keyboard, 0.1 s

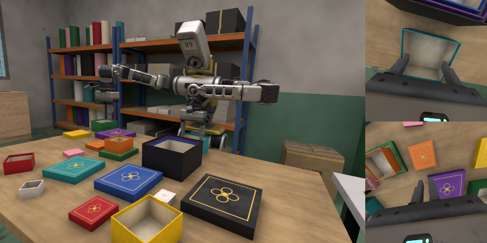R -347 160 845, 0 100 -1, -88 0 48, 14. L 54 220 792, 0 100 0, -88 0 47, 81. Base. Camera 1097, 1 19 98, 100 -5 0

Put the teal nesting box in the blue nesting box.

L> f3
